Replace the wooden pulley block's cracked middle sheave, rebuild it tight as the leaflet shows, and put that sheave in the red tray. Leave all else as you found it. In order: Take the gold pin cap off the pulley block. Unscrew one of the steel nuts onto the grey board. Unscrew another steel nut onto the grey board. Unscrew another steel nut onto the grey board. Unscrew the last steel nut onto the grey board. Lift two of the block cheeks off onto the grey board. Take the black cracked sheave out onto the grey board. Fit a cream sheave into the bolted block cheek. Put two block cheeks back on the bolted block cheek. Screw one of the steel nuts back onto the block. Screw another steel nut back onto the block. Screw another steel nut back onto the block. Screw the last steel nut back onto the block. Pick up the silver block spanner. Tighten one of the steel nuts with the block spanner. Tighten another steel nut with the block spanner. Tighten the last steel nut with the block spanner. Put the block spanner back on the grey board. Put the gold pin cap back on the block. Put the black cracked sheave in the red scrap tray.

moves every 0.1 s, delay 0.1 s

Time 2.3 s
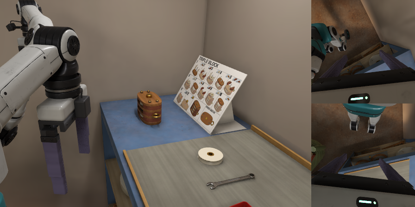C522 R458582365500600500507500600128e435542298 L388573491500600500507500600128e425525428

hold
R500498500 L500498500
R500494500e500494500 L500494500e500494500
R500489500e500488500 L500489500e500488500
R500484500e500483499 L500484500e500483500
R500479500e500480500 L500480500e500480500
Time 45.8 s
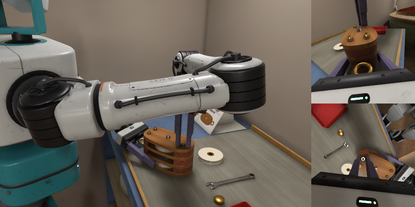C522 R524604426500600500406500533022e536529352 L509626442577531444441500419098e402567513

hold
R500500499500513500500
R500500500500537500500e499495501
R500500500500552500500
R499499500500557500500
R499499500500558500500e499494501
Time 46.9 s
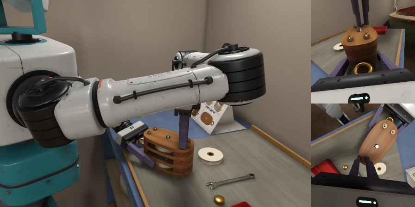C522 R524604426500600500552500585022e535524353 L509626442577531444441500419098e402567513

R499500500501557500500
R500500499501557500500e498493500
R500500500500557500500
R500499500500558500500
R500500500500558500500
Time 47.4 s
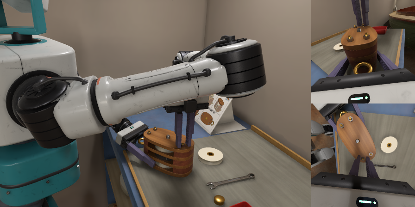C522 R524604426500600500600500504022e534521353 L509626442577531444441500419098e402567513

R500500500500557500500e498492501
R500500500500557500500
R500500500500557500500
R500500500500557500500
R500499500500558500500e497491501
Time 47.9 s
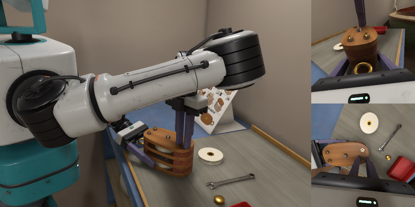C522 R524604426500600500550500413022e533518354 L509626442577531444441500419098e402567513

R499499500500558500500
R499500500500557500500
R500501499500557500500e496490503
R500500500500557500500
R500499500499544500500
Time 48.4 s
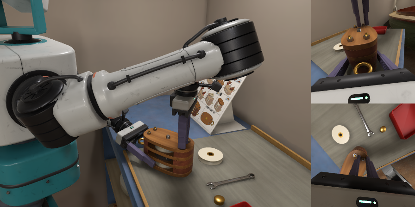C522 R524604426500600500446500416022e531513355 L509626442577531444441500419098e402567513

R500500500500521500500
R500500500500506500500
hold
hold
R500500500500499500478
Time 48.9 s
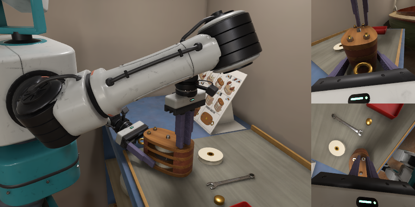C522 R524604426500600500423500436022e531512355 L509626442577531444441500419098e402567513

hold
hold
hold
hold
hold
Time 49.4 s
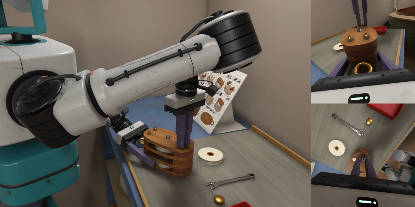C522 R524604426500600500424500435012e531512355 L509626442577531444441500419098e402567513

R501500500500487500500
R501500500500464500500
R500500500500448500500
R501500500500444500500
R500500500500443500500e502505498
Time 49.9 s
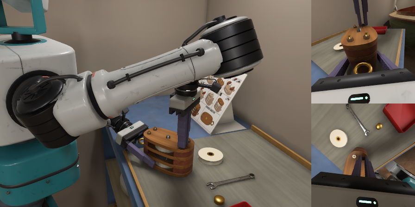C522 R524604426500600500471500404012e532516354 L509626442577531444441500419098e402567513

R500500500501442500500
R500500500501442500500
R500500500500443500500
R501500500500443500500
R501500501500443500500e502506498
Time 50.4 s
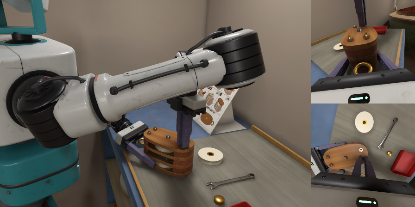C522 R524604426500600500572500430012e534520353 L509626442577531444441500419098e402567513

R500500501500443500500
R500500501500442500500
R500500500500442500500e501504499
R500500500500443500500
R500500500500443500500
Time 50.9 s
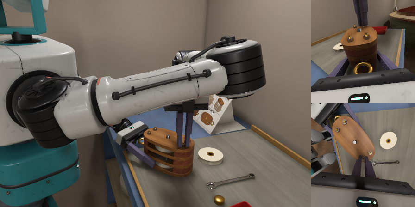C522 R524603426500600500595500531012e534523353 L509626442577531444441500419098e402567513

R500500500500442500500
R500500501500442501500e501504500
R500500501500443500500
R500500500500443500500
R500500500500443500500
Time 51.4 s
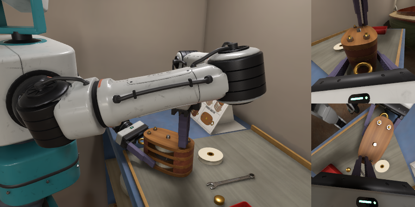C522 R524603426500600500516500599012e535526352 L509626442577531444441500419098e402567513

R500499500500442500500e500501501
R500499500500442500500
R500499500500443500500
R500499500500443500500
R500500500500456500500
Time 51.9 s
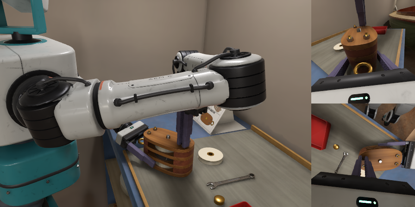C522 R524603426500600500420500560012e536528352 L509626442577531444441500419098e402567513

R500500500500479500500
R500500500500494500500
hold
hold
R500500500500501500514
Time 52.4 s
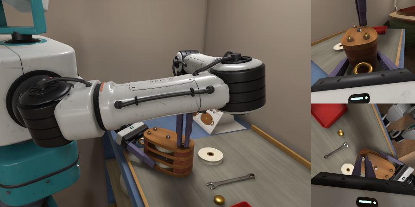C522 R524603426500600500406500533012e536529352 L509626442577531444441500419098e402567513

R500500500500500500510
hold
hold
hold
hold
R500500500500514500500e499494500
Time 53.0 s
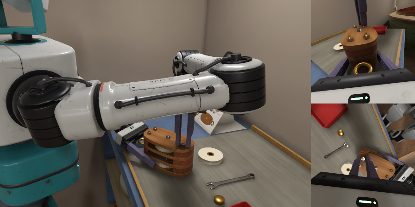C522 R524603426500600500406500533022e536529352 L509626442577531444441500419098e402567513

R500500500500537500500
R500499500500552500500
R500500500500556500500
R500500500500557500500
R499499500500558500500e499495501
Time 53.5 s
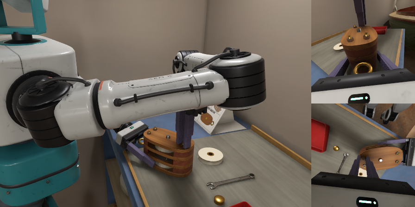C522 R524603426500600500458500591022e535527352 L509626442577531444441500419098e402567513

R499499500500558500500
R500500500500557500500e499494500
R500501500500557500500
R500500500500557500500
R500500500500557500500e498492500
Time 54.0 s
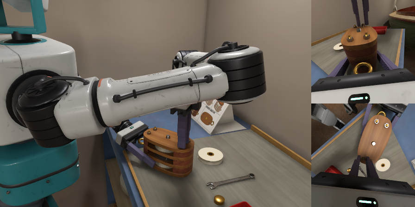C522 R524603426500600500561500579022e535524353 L509626442577531444441500419098e402567513

R500499500500558500500
R500499500500558500500
R500500499500557500500
R500500500500557500500
R500500500500557499500e498492501
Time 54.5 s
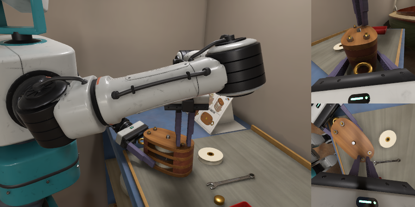C522 R524603426500600500598500483022e534521353 L509626442577531444441500419098e402567513

R500500500500558499500
R499500500500558500500
R500500500500557500500e497491501
R500500500500557500500
R500499500500557500500
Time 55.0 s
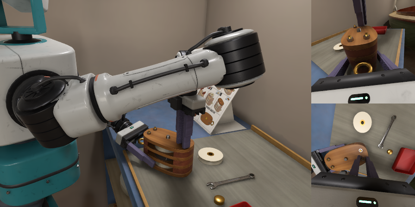C522 R524603426500600500530500405022e533516354 L509626442577531444441500419098e402567513

R500500500500557500500
R500500500500558500500
R500500500500558500500e496489503
R500500500500544500500
R500500500500521500500
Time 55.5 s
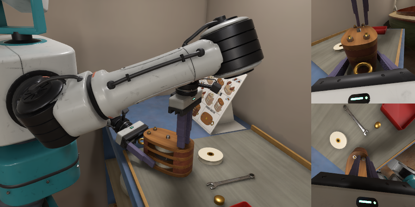C522 R524603426500600500431500428022e531512355 L509626442577531444441500419098e402567513

hold
hold
R500499500500500500478
hold
hold
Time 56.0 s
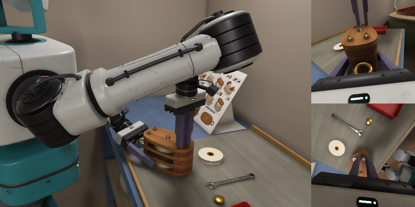C522 R524603426500600500423500436022e531512355 L509626442577531444441500419098e402567513

hold
hold
hold
R501500500500496499500
R500500500500475499500
R500500500500454500500
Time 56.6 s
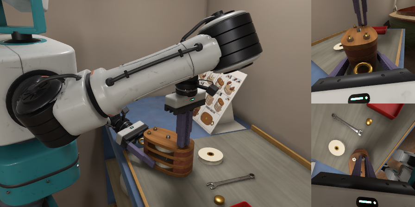C522 R524603426500600500428500430012e531513355 L509626442577531444441500419098e402567513

R500500500500445500500
R500500500500443500500
R500500500500442500500e502506498
R500500500500442500500
R500500500500443500500
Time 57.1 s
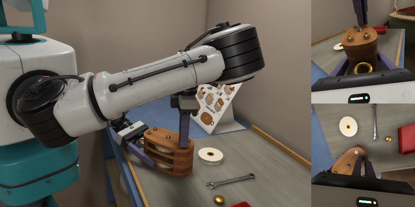C522 R524603426500600500536500407012e533517354 L509626442577531444441500419098e402567513

R500500500500443500500
R500500500500443500500e502506498
R500500500500443500500
R500500501500442500500
R500500501500442501500e501504500
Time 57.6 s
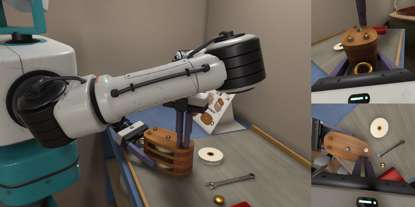C522 R524603426500600500597500477012e534521353 L509626442577531444441500419098e402567513

R500500500500443501500
R500500500500443500500
R500500500500442500500
R500500501500442500500
R500500501500443500500e501503499
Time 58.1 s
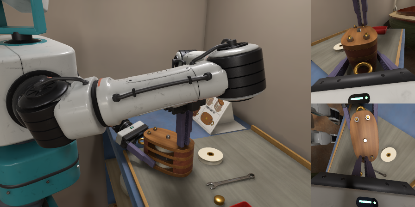C522 R524603426500600500565500576012e535525352 L509626442577531444441500419098e402567513

R500500500500443500500
R500500500500443500500
R500500500500443500500
R500500500500442500500e500501500
R500500500500442500500
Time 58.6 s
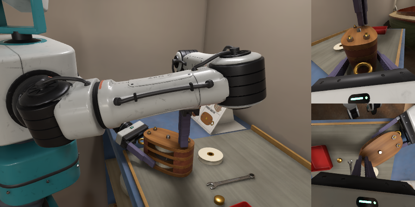C522 R524603426500600500463500593012e535526352 L509626442577531444441500419098e402567513

R500500500500443500500
R500500500500447500500
R500500500500467500500
R500500500500488500500
hold
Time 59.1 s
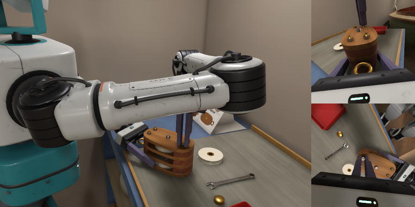C522 R524603426500600500406500534012e536528352 L509626442577531444441500419098e402567513

hold
R501500500500500500515
R501500500500500500510
hold
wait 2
R499500500
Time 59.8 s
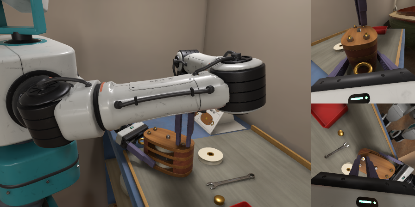C522 R524603426500600500406500533022e536529352 L509626442577531444441500419098e402567513

R499500500500504500500
R500500500500524500500
R500500500500546500500e499495502
R500500500500556500500
R499500500500557500500
